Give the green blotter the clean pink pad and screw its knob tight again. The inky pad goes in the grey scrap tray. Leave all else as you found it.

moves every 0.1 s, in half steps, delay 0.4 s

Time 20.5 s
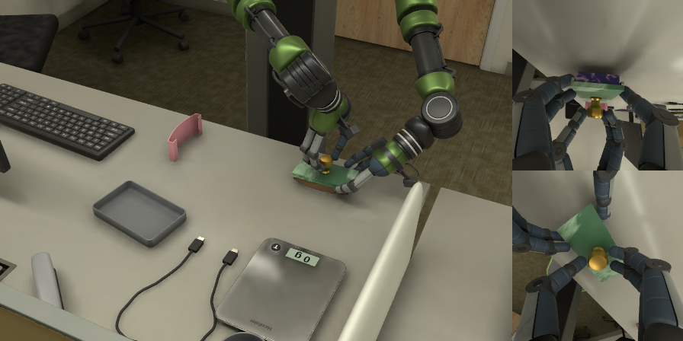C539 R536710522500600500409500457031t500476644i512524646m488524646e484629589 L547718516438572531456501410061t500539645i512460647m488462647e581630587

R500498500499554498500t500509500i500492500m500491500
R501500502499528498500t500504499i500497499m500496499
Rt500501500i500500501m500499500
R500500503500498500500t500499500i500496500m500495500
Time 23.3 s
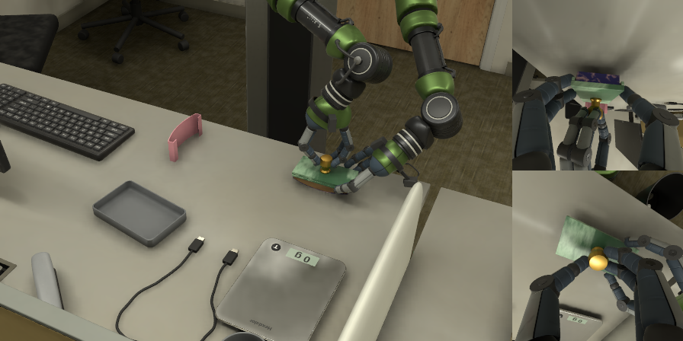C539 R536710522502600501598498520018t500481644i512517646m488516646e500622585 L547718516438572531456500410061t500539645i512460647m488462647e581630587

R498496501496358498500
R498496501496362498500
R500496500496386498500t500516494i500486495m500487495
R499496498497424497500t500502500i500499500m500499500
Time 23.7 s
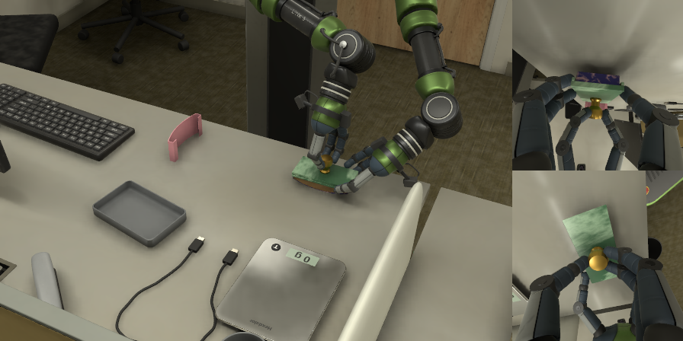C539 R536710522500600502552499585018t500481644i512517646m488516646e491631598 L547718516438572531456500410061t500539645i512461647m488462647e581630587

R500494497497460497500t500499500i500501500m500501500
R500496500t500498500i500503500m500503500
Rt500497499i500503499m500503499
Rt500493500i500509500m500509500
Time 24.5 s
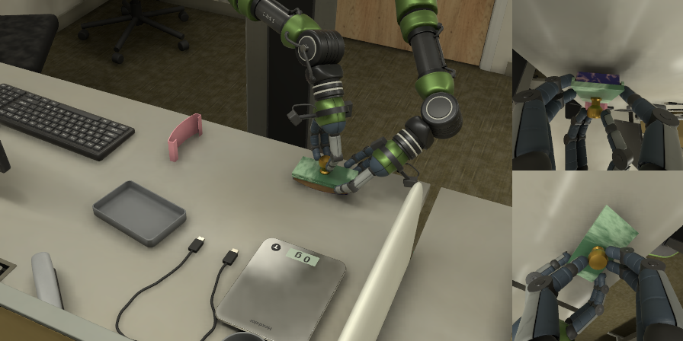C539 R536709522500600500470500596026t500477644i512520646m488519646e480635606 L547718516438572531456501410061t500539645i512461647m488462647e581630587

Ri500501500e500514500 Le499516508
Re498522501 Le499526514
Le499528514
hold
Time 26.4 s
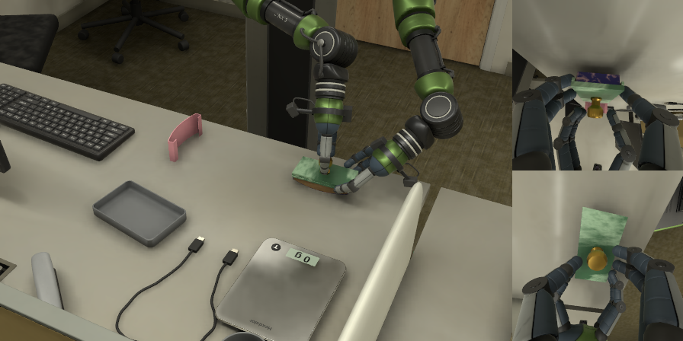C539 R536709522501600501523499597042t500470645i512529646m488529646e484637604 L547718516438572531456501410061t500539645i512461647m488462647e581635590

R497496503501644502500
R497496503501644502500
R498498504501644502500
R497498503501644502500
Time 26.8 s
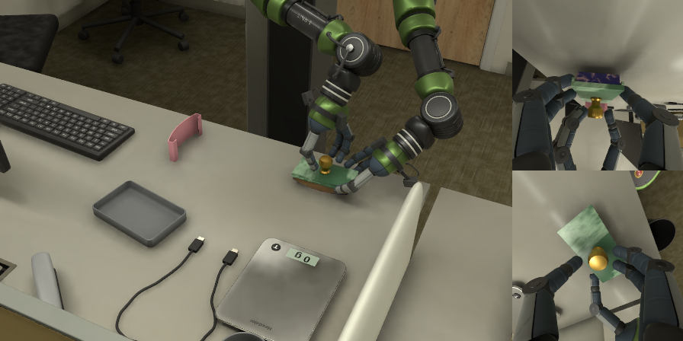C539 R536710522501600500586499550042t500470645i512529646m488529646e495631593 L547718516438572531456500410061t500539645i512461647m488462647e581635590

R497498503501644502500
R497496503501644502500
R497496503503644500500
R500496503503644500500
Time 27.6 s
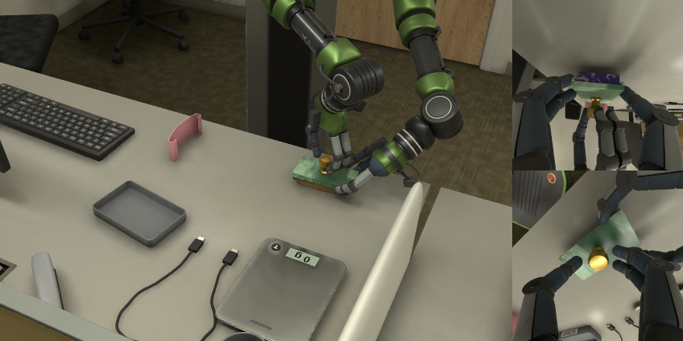C539 R536710522500600500536500407042t500470645i512529646m488529646e499619573 L547718516438572531456500410061t500539645i512461647m488462647e581635590

R498498501502644499500t500511497i500492498m500491498
R498498501502644499500t500501500i500500501m500499500
R498498501500644500500t500511497i500492498m500492498
R500498503500644500500t500497502i500501501m500502501
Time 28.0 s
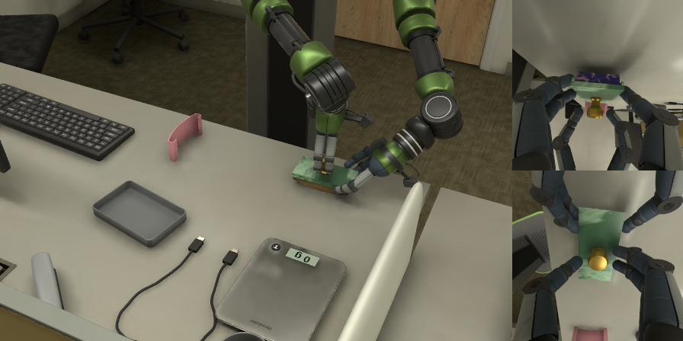C539 R536710522499600500467499406041t500470645i512529646m488528646e492625578 L547718516438572531456500410061t500539645i512461647m488462647e581635590

R500498503497642500500
R501498502499618498500
R501498502497584497500t500501501i500499501m500499501
R501498502499550498500t500505500i500490500m500490500
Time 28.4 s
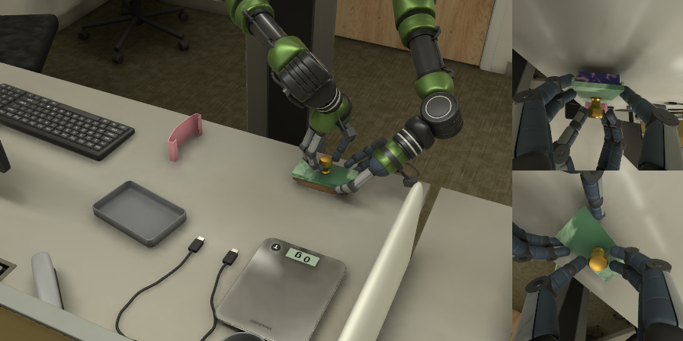C539 R536710522499600501405499469027t500478644i512523645m488522645e482634593 L547718516438572531456500410061t500539645i512461647m488462647e581635590

R500500503497526500500m500493500
R498500501498510501500t500506500i500495500m500494500
R498498501498496501500t500505500i500501500m500499500
R498498501500458500500t500509497i500493498m500493498
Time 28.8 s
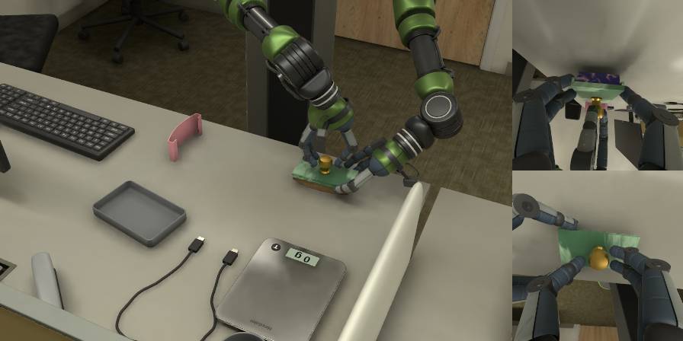C539 R536709522500600501405500531032t500475646i512524647m488524647e479638602 L547718516438572531456500410061t500539645i512461647m488462647e581635590

R500500503500414500500t500519491i500483493m500483493
R498500501502378499500i500482493
R500498503502360499500t500518492i500483493m500483493
R500496503502354496500t500521490i500481492m500481492
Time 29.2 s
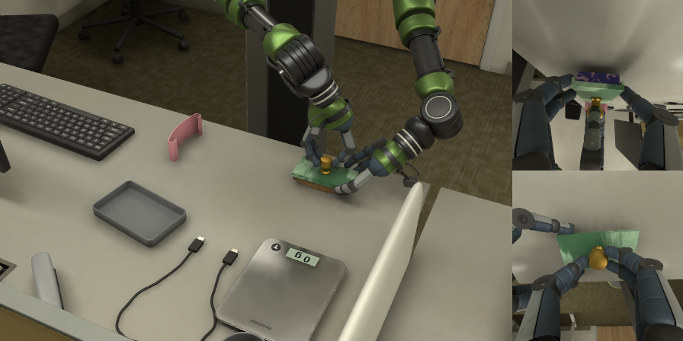C539 R536709522500600501407499538022t500480646i512519647m488519647e479638602 L547718516438572531456500410061t500539645i512461647m488462647e581635590

R500496503503352497500t500526487i500477490m500477490
R500496503503352497500t500527485i500476489m500476489
R498496504502352499500t500527486
R498496504502354499500
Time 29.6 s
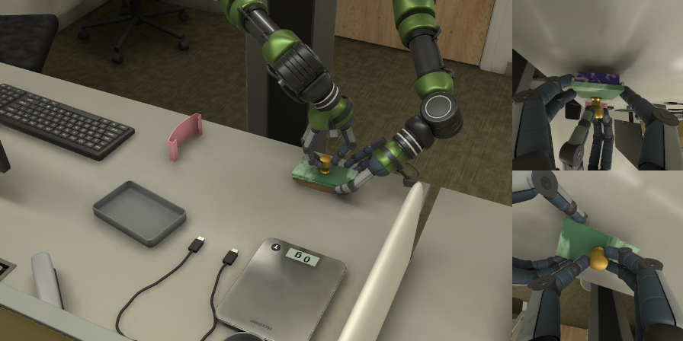C539 R536710522499600500401499483019t500481645i512517646m488517646e482635594 L547718516438572531456500410061t500539645i512461647m488462647e581635590

R498496504503354500500
R498496504503354500500
R498496504501352502500
R495496504501352502500
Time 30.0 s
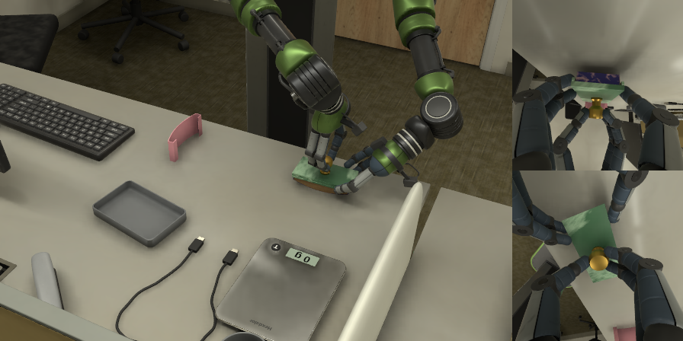C539 R536710522500600500446499416018t500482644i512517646m488517646e489627581 L547718516438572531456501410061t500539645i512461647m488462647e581635590

R495496504501352502500
R495496504501352502500
R497496503501352502500
R497496503500354503500
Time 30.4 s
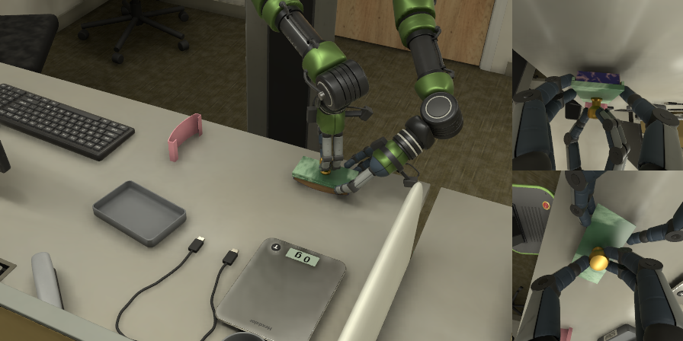C539 R536710522501600500524500403018t500482644i512517646m488517646e499619572 L547718516438572531456500410061t500539645i512461647m488462647e581635590

R497496503498354501500t500526487i500477490m500477490
R496496501498354501500t500520492i500481493m500482493
R497496503500354500500t500518492i500482493m500483493
R497496503498354501500
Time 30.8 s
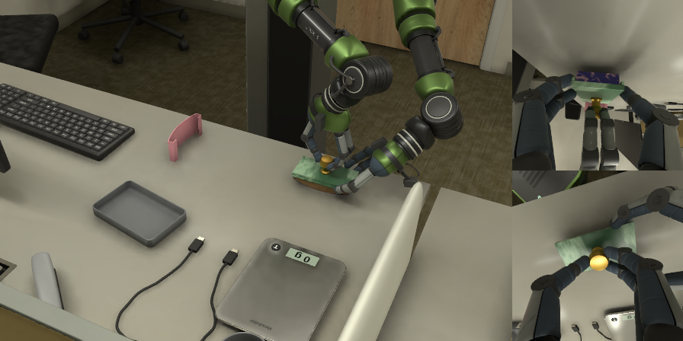C539 R536710522501600501588499452018t500482644i512517646m488517646e503620577 L547718516438572531456500410061t500539645i512461647m488462647e581635590

R498498501500354500500t500522490i500480492m500481492
R498498501498354501500t500525488i500478491m500479491
R498498501499354498500t500527486i500476489m500476489
R498498501499358498500
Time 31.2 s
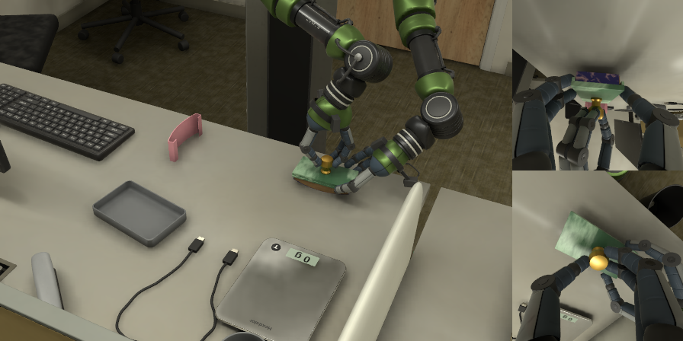C539 R536710521501600501595499532018t500482644i512517646m488517646e498629589 L547718516438572531456500410061t500539645i512461647m488462647e581635590

R497496500499362498500t500526487i500477490m500477490
R499496498497390497500t500513495i500489496m500489496
R499496498497428497500t500499500i500500501m500500501
Rt500498500i500501500m500502500
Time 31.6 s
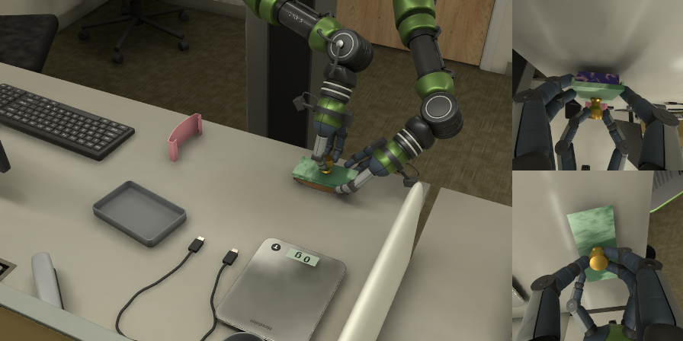C539 R536710522499600502531498595018t500482644i512517646m488517646e485637603 L547718516438572531456500410061t500539645i512461647m488462647e581635590

R498498501499486498500t500498500i500503500m500503500
Rt500497500i500503499m500504499
Rt500491500i500510499m500510499
Rt500492501i500509500m500509500
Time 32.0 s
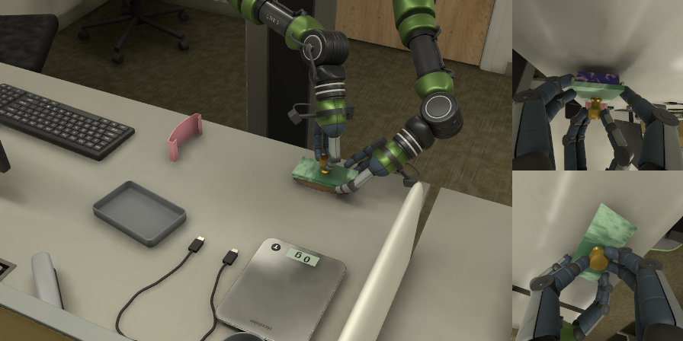C539 R536709521499600501476499597020t500481644i512517646m488517646e481638606 L547718516438572531456500410061t500539645i512461647m488462647e581635590

hold
hold
R500498503500508500500
R498500504501542502500t500499500
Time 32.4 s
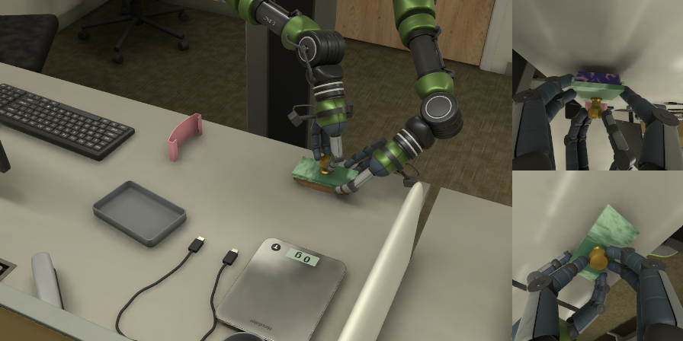C539 R536709521500600501470499595029t500476645i512522646m488522646e480638606 L547718516438572531456501410061t500539645i512461647m488462647e581635590

R498500504501582502500 Li500505499m500503499
R498500501498616501500
R497498500497634503500
R499496498497640503500 Lt500495500
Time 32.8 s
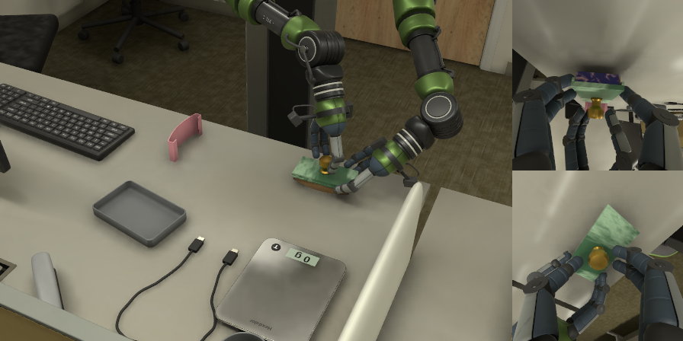C539 R536709521500600501471499596041t500471645i512529646m488529646e480638606 L547718516438572531456501410061t500539645i512461647m488462647e581635590

R500496500497644503500 Li500506499
R500496500498644501500
R498498501498644501500 Lt500494500
R497498503500644503500 Lm500503500
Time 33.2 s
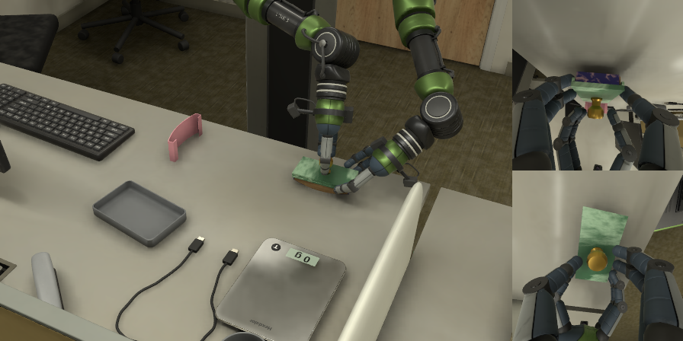C539 R536710522500600502533499594042t500470645i512529646m488529646e487636601 L547718516438572531456500410061t500539645i512461647m488462646e581635590

R497498503500644503500
R497496503500644503500
R497496503500644503500
R497496503501644502500
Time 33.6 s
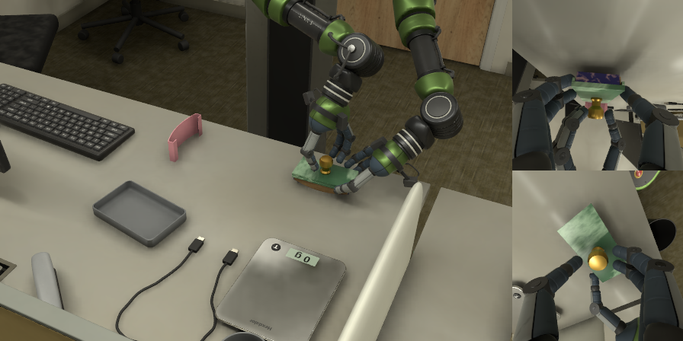C539 R536710522501600501587499550042t500470645i512529646m488529646e495631592 L547718516438572531456500410061t500539646i512461646m488462646e581635590

R498496504501644502500
R497496503500644500500
R498498504500644500500
R498498504500644500500
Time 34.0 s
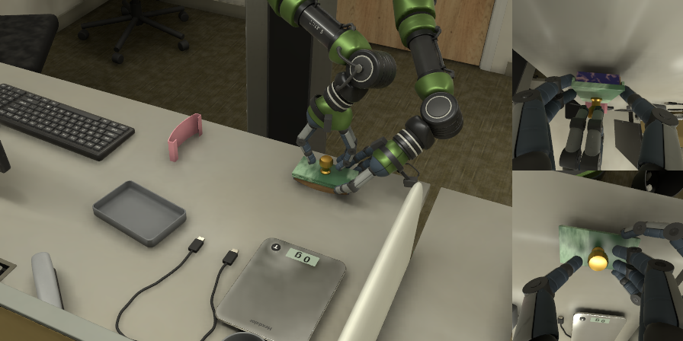C539 R536710522500600500596500471042t500470645i512529646m488529646e503622580 L547718516438572531456500410061t500539646i512461646m488462646e581635590

R498498504500644500500
R498498501500644500500
R500498503500644500500t500502500i500498500m500498500
R500498503500644500500t500505499i500496499m500496499
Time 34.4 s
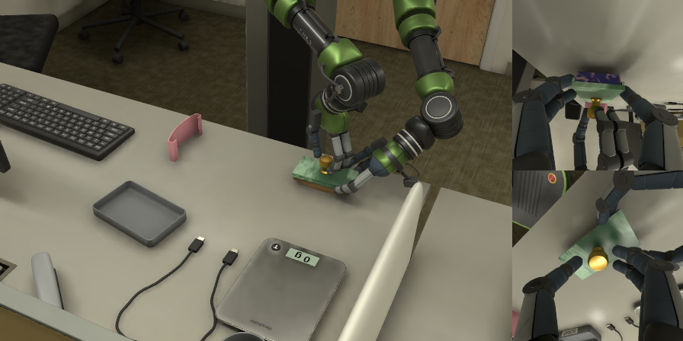C539 R536710522499600500545500411042t500470645i512529646m488529646e501617572 L547718516438572531456500410061t500539646i512461646m488462646e581635590

R500498503500644500500t500501500i500499500m500499500
R500498503499644498500t500506498i500495499m500495499
R500498503499644498500t500516495i500487497m500488497
R500498503499644498500t500501500i500500501m500500501
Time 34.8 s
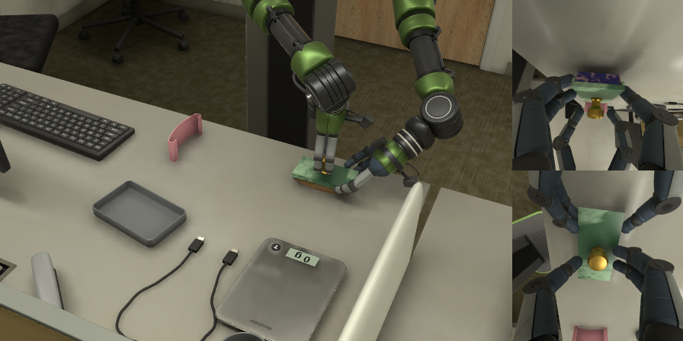C539 R536710522499600500457499410040t500471645i512528646m488528646e490626580 L547718516438572531456500410061t500539646i512461646m488462646e581635590

R498498501497642500500t500496502i500503501m500502501
R498498501497618500500t500492503i500506502m500505502
R500498500496584498500t500499502i500499501m500499501
R501498502499550498500t500509500i500490500m500490500
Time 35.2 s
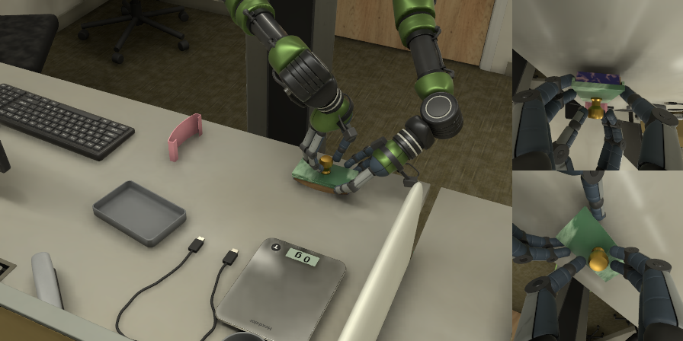C539 R536710521498600501408499460028t500478643i512523645m488523645e484633590 L547718516438572531456500410061t500539646i512461646m488462646e581635590

R501498502499526498500t500506498i500495499m500495499
R500500503500510500500t500502500i500498500m500498500
R500500503500496500500t500503499i500497499m500497499
R498498501500458500500t500516495i500487496m500487496
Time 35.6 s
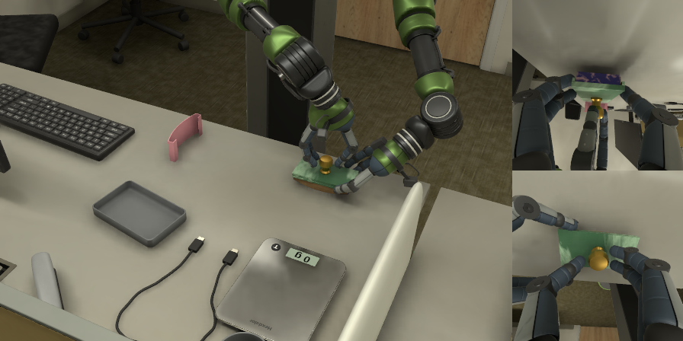C539 R536710521499600501404498528034t500474646i512525647m488525647e480637601 L547718516438572531456500410061t500539646i512461646m488462646e581635590

R497498503500414500500t500526488i500479492m500479492
R498498501500378500500t500529485i500476490m500476490
R500498503502360499500
R500498503502354499500
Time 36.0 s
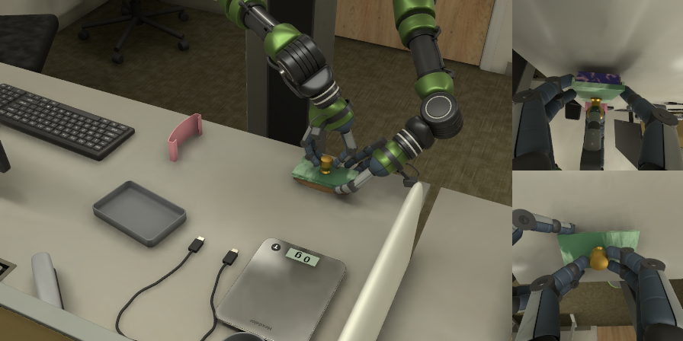C539 R537710521499600501408499538023t500479645i512520647m488520647e479638602 L547718516438572531456500410061t500539646i512461646m488462646e581635590

R500498503503352497500i500476490
R500498503503352497500
R498498504504352499500
R497498503504352499500
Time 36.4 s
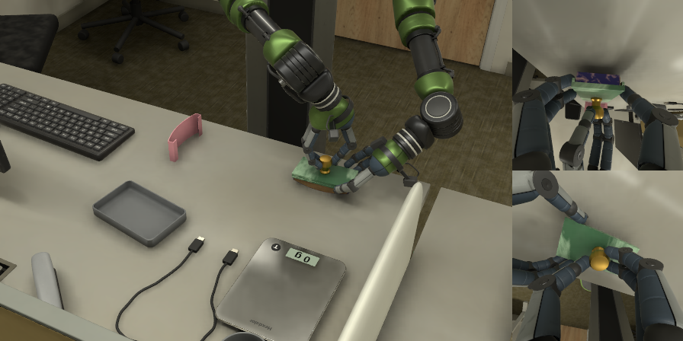C539 R536710522498600500401498484018t500483644i512518646m488518646e482635594 L547718516438572531456500410061t500539646i512461646m488462646e581635590

R497496503503354500500
R497496503503354500500
R497498503504354502500
R497498503504352502500
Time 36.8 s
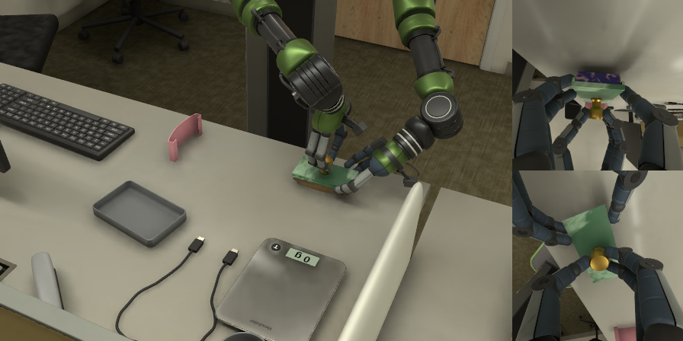C539 R536710522499600499445499416018t500483644i512517646m488518646e489627581 L547718516438572531456500410061t500539646i512461646m488463646e581635590

R497496503503352503500
R495496504501352502500
R495496504501352502500
R497498503501352502500
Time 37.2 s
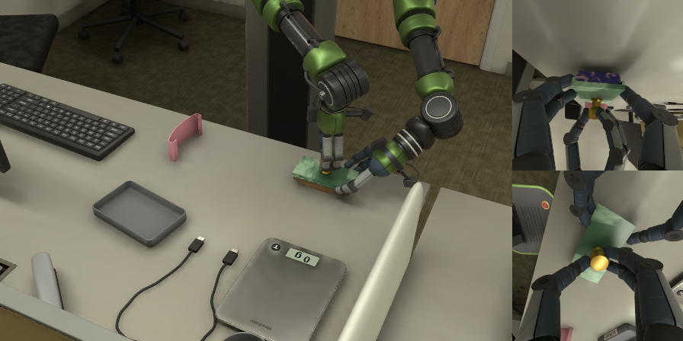C539 R536710522500600499523499403018t500483644i512517646m488518646e499618572 L547718516438572531456500410061t500539646i512461646m488463646e581635590

R496496501501352502500
R496496501500354500500
R497496503500354500500
R498498501498354501500
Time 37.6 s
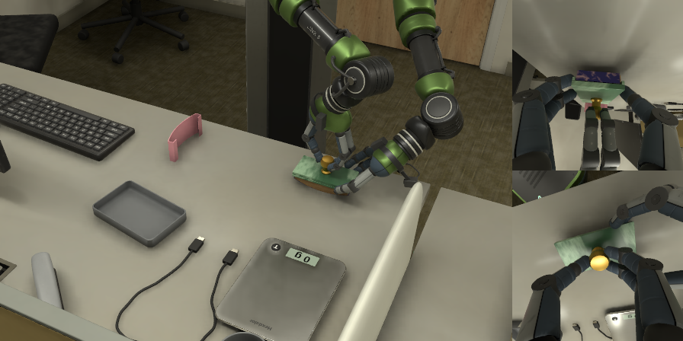C539 R536710522500600501587500451018t500483644i512517646m488518646e503619576 L548718516438572531456500410061t500539646i512461646m488463646e581635590

R498498501498354501500
R498498501500354500500
R498498501500354500500
R498498501499356498500
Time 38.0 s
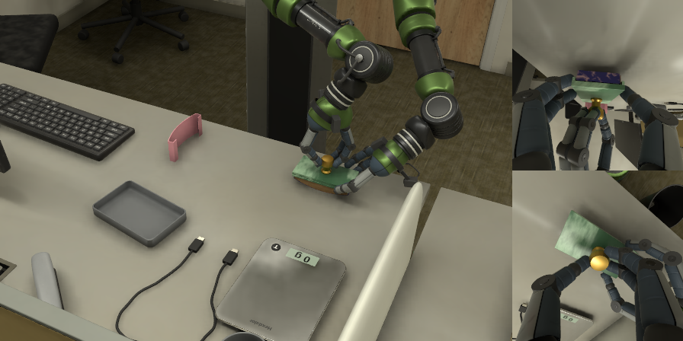C539 R536710521500600502591499541018t500483644i512517646m488518646e496630592 L547718516438572531456500410061t500539646i512461646m488463646e581635590

R498498501499362498500t500526487i500477490
R497496500497390497500t500513495i500489496m500489496 Lt500494499i500505500
R497496500496428498500t500499500i500500501m500500501
Rt500499500i500502500m500502500 Lt500495499m500502500
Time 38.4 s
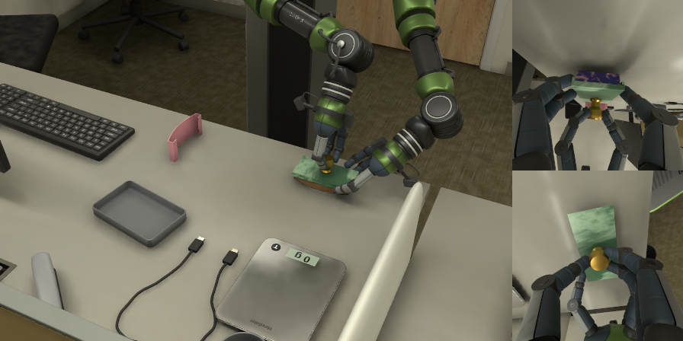C539 R536709521499600502541498591018t500483644i512517646m488518646e488635600 L547718516438572531456500410061t500539646i512461646m488462646e581635590

Rt500498500i500503500m500503500
R498498501500496500500t500497499i500503499m500504499
Rt500491500i500509500m500509500 Lm500503500
R500500503t500490501 Lt500494499
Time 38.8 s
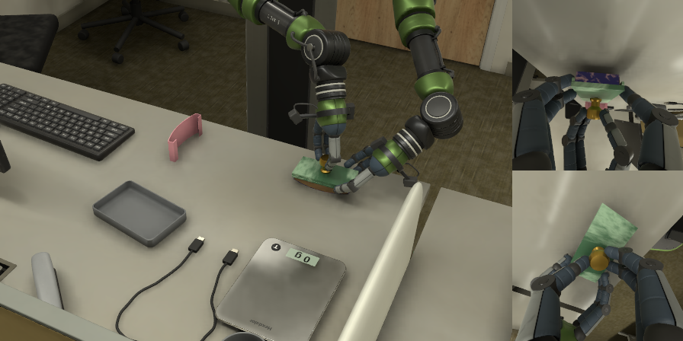C539 R536709521499600501474499597021t500481645i512519647m488519647e480638606 L547718516438572531456500410061t500539646i512461647m488462646e581635590

Rt500493501
R500500503500502500500
R498498501500530500500
R498498501500570500500
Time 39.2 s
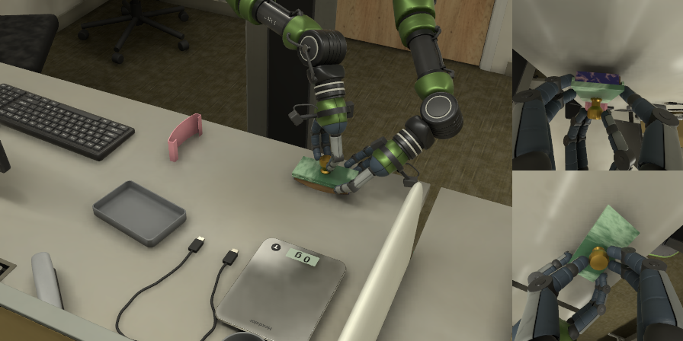C539 R536709521499600500471499596029t500477644i512523646m488523646e480638606 L547718516438572531456501410061t500539645i512461647m488462646e581635590

R498498501500608500500
R498498501498630501500
R500498500497638503500
R497498500497642503500
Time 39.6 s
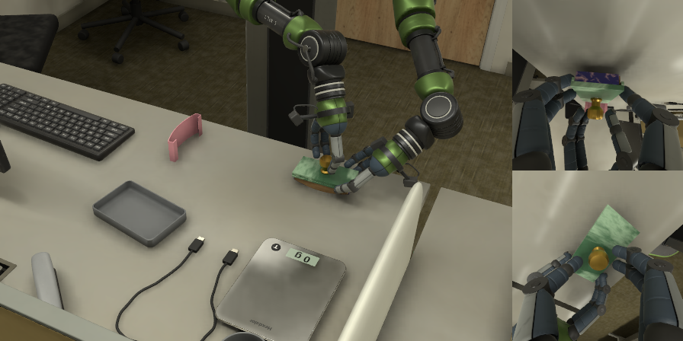C539 R536709521499600501478499598041t500470645i512529647m488529647e481638605 L547718516438572531456500410061t500539645i512460647m488462647e581635590

R498498501497644503500
R498496501497644503500
R498496501498644501500
R497496503498644501500
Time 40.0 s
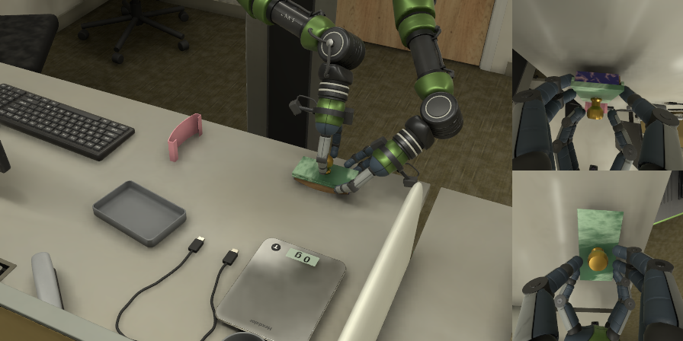C539 R536709522499600502537499593041t500470645i512529647m488529647e487636601 L547718516438572531456500410061t500539645i512460647m488462647e581635590

R497498503498644501500
R497498503500644503500
R497496503501644502500
R497496503501644502500
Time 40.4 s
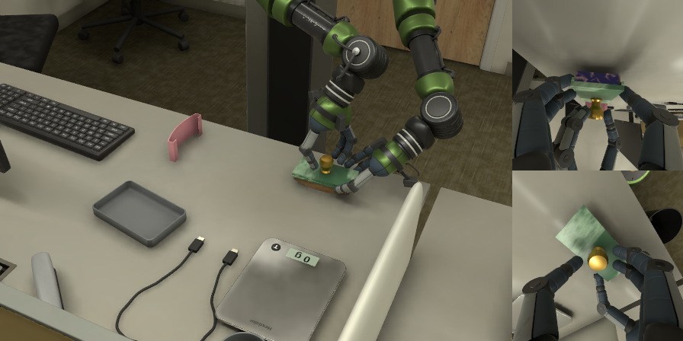C539 R536709522500600500593500537041t500470645i512529647m488529647e497629590 L547718516438572531456500410061t500539645i512460647m488462647e581635590

R497496503500644500500
R498496504500644500500
R498496504500644500500
R498496504500644500500
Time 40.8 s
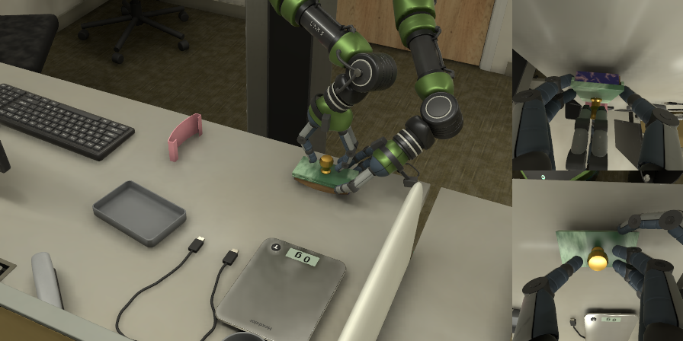C539 R536710522500600500586500449041t500470645i512529647m488529647e504618575 L547718516438572531456500410061t500539645i512460647m488462647e581635590

R498498504500644500500
R500498503500644500500
R500498503500644500500t500502500i500498500m500498500
R500498503502644499500t500512497i500490498m500490498
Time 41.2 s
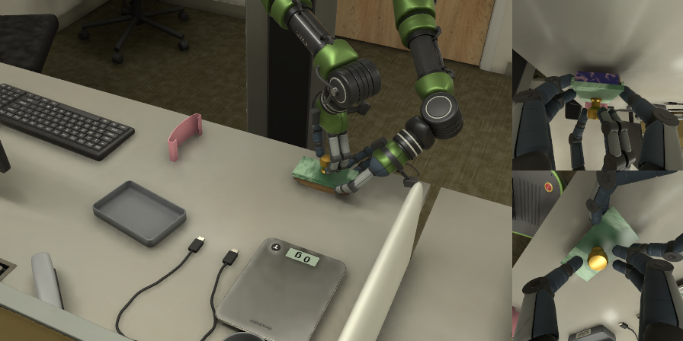C539 R536709522499600500532500405041t500470645i512529647m488529647e500618572 L547718516438572531456500410061t500539645i512460647m488462647e581635590

R500498503499644498500t500503500i500497500m500497500
R498498501499644498500t500513496i500489497m500489497
R500498503499644498500t500497502i500502501m500502501
R498498501499642498500
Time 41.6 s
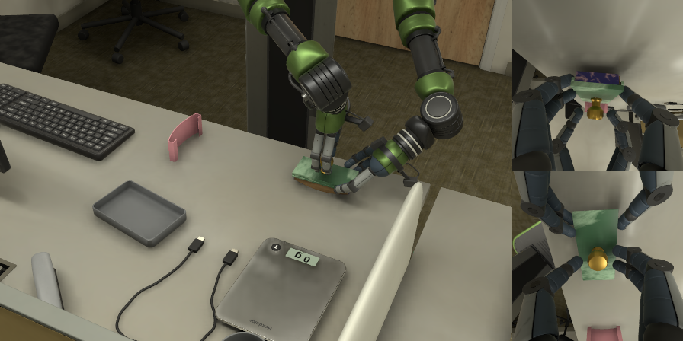C539 R537709522499600500453499412041t500470645i512529647m488529647e491626579 L547718516438572531456500410061t500539645i512460647m488462647e581635590

R501498502499626498500t500493503
R500498500499594498500t500497501
R501498502499560498500t500505500i500495500m500495500
R501498502497532500500
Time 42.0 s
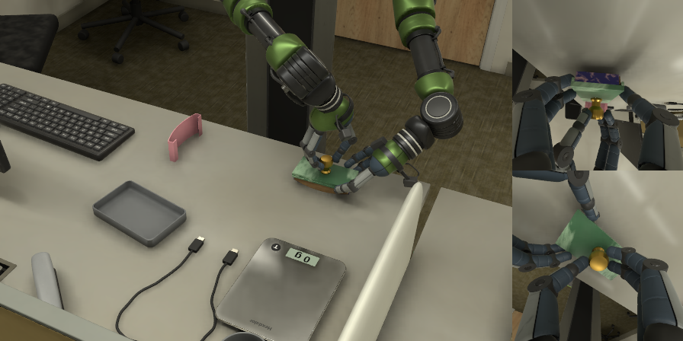C539 R537709521499600501404499473024t500480643i512520645m488520645e483634592 L547718516438572531456500410061t500539645i512460647m488462647e581635590

R500500503t500506500i500495500
R498500501498502501500t500506500i500495500m500495500
R498498501500472500500t500505500i500495500m500499500
R498498504500432500500t500511495i500491497m500492497
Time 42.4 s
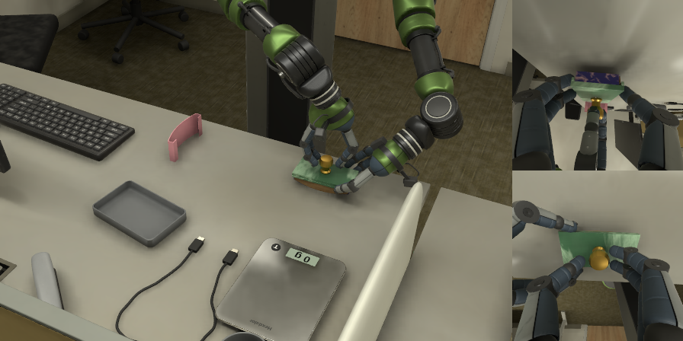C539 R537709521500600501406499535029t500476646i512523647m488523647e479638602 L547718516438572531456500410061t500539645i512460647m488462647e581635590

R498500504502394499500t500521489i500483493m500483493
R500500503502372499500t500526486i500479490m500478491
R501498502502364499500i500479491
R500496503500362497500t500526486i500478490m500477490
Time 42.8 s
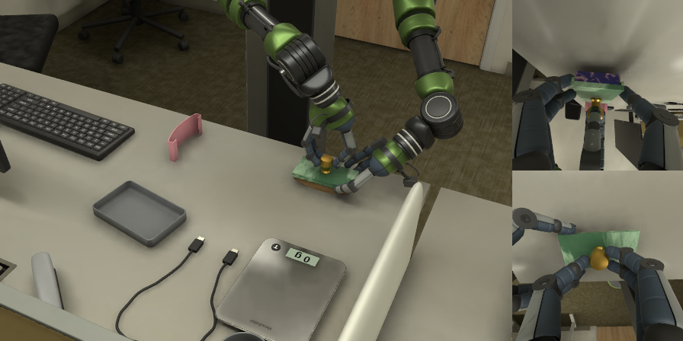C539 R537709521499600501407499536022t500481646i512519647m488520647e479638602 L547718516438572531456500410061t500539645i512460647m488462647e581635590

R500496503503362497500t500527486i500477490
R497496503503364497500
R497496503503364500500
R497496503503364500500
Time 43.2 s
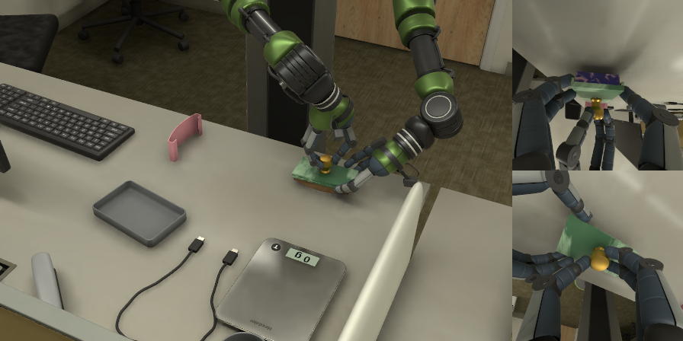C539 R537709522499600500407499464018t500483644i512518646m488519646e484633589 L547718516438572531456501410061t500539645i512460647m488462647e581635590

R497496503503362500500
R497496503503362500500
R497496503503362500500
R497496503500362500500
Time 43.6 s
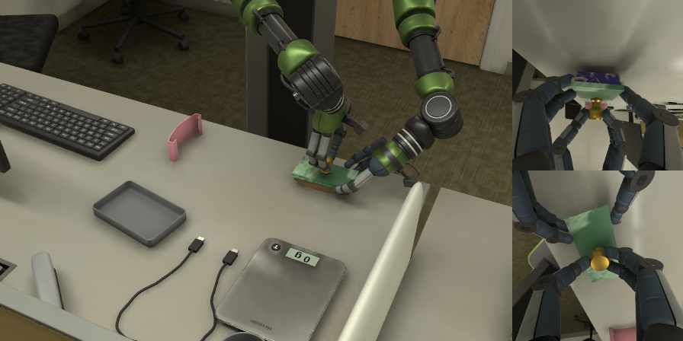C539 R537709522500600500449500414018t500483644i512518646m488518646e490627580 L547718516438572531456501410061t500539645i512460647m488462647e581635590

R497496503500362500500
R497496503500362500500
R496496501498362501500
R497496500498362501500
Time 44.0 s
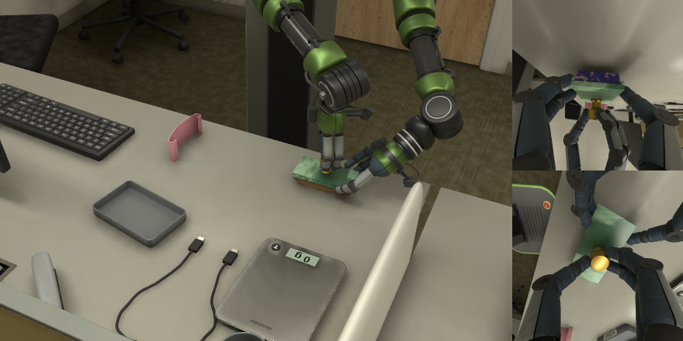C539 R536709522500600500524500403018t500483644i512518646m488518646e499618572 L547718516438572531456501410061t500539645i512461647m488462647e581635590

R497496500498362501500
R497496500498362501500
R497496500498362501500
R497496500498364501500
